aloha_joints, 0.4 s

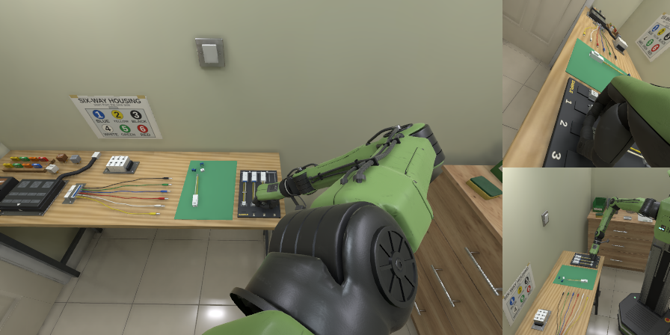R joints -52 74 96 9 55, 302 -438 806, 13 1 -99, 91 39 12, 0, tips 18 40 106, 20 50 107, 7 45 63, -10 43 56. Torso joints 750. Head -55 48. Camera 94 -63 1504, 38 -55 -74, -82 -57 0
[-0.910, 1.291, 1.674, 0.153, 0.961, 0.00, 0.018, 0.040, 0.106, 0.020, 0.050, 0.107, 0.007, 0.045, 0.063, -0.010, 0.043, 0.056, 0.750, -0.961, 0.839]

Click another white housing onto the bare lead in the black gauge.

[-0.937, 1.337, 1.678, 0.171, 1.005, 0.00, 0.021, 0.060, 0.093, 0.024, 0.033, 0.094, 0.007, 0.045, 0.064, -0.010, 0.042, 0.056, 0.748, -0.960, 0.838]
